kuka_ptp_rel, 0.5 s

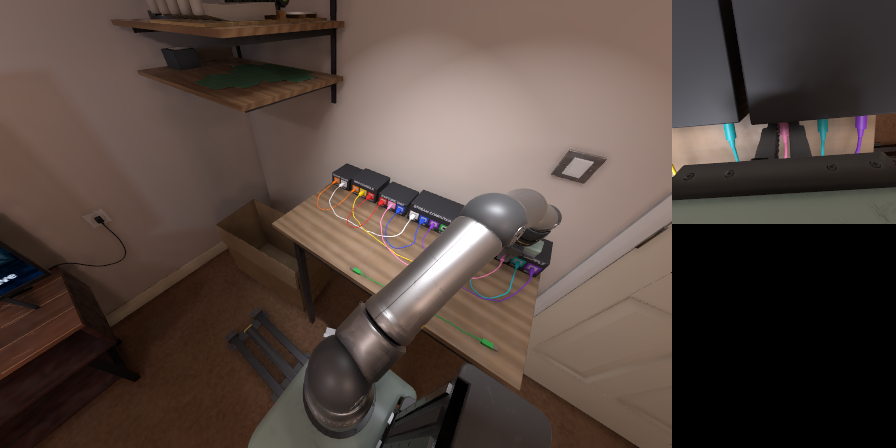R joints 106 55 -7 64 11 51 -25, -189 -666 43, -1 -18 -98, -100 2 0, 10. Torso joints 529. Base. Camera -17 85 684, 44 -56 -70, -79 -61 0

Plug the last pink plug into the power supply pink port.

PTP_REL {A1 -0.04, A2 -0.12, A3 -0.06, A4 0.12, A5 -0.04, A6 0.12, A7 0.04}
GRIP(25.5)
